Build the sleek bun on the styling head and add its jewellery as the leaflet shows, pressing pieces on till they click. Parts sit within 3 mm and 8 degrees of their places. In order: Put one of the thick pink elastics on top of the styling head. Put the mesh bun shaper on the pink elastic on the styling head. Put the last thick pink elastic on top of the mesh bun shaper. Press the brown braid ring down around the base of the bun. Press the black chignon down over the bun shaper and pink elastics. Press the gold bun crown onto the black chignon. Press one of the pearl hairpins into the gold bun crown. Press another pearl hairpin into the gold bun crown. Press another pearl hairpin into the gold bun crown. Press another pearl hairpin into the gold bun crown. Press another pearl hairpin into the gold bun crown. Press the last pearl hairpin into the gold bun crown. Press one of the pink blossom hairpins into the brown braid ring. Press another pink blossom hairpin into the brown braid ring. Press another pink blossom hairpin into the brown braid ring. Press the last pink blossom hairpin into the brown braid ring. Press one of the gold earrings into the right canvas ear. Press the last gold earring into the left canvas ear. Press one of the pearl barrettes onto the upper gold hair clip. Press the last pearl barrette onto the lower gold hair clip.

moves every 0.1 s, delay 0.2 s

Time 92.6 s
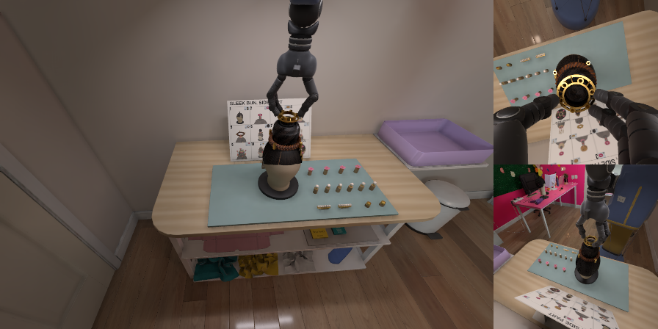C542 R536574403500600500404500527054t500460677i515540678m485534678e606464318

R498503499
R498504499
R499503499
R499503499
R499503499
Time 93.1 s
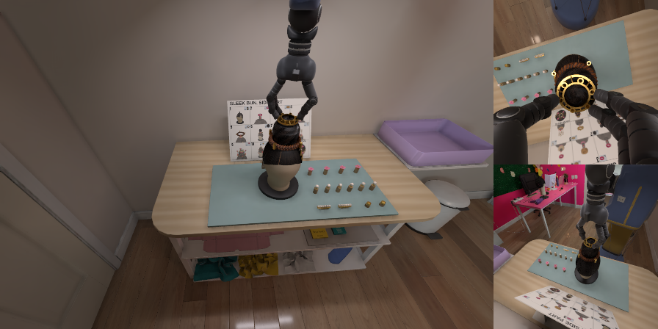C542 R536577403500600500404500527054t500460677i515540678m485534678e607466319

R499504499
hold
hold
hold
R499500499t500512498i500492499m500490498
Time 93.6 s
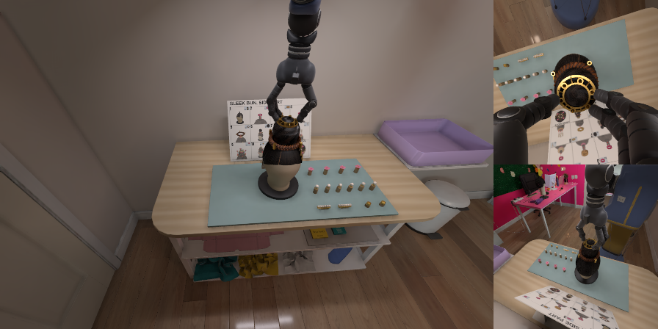C542 R536578403500600500404500527054t500461677i515540678m485534678e607467319

R498502499500501500500t500514497i500490499m500488497
R498503498t500514497i500489499m500487497
R498504498
R499505499i500489498
R499506499
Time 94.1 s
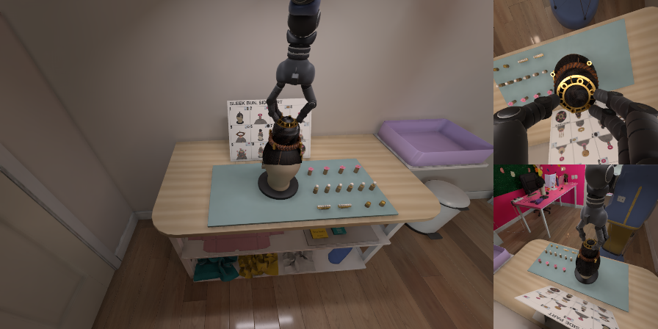C542 R536579403500600500404500528053t500462676i515539678m485534678e607467320

R499507498
R499509498500500499500
R499510498
R499511498
R499512499e498504505
